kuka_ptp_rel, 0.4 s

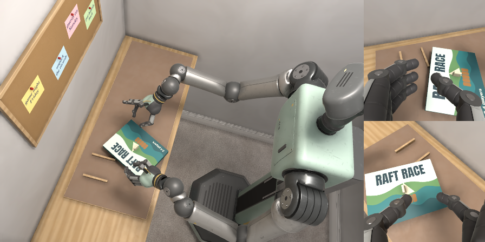R joints 34 8 -11 81 -73 -53 126, 679 -60 216, 45 45 -77, 77 -63 9, 40, tips 0 -30 145, 23 101 131, 0 28 147, -23 103 129. L joints 4 15 -4 111 -36 -49 123, 630 168 215, 77 -28 -57, -35 -94 0, 20, tips 0 20 145, 23 -18 147, 0 -18 147, -23 -18 146. Torso joints 933. Base. Camera 505 504 1408, -1 -46 -89, -96 -24 14

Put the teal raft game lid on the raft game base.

END
